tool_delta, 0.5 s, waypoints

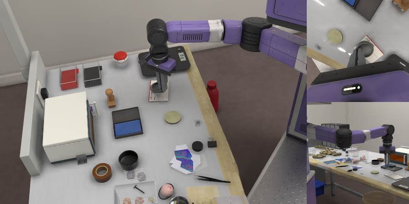R -59 1005 1086, 0 100 0, -82 0 58, 5. Camera 1080, -7 71 71, 100 10 0

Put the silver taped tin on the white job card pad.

R467521506499499500495
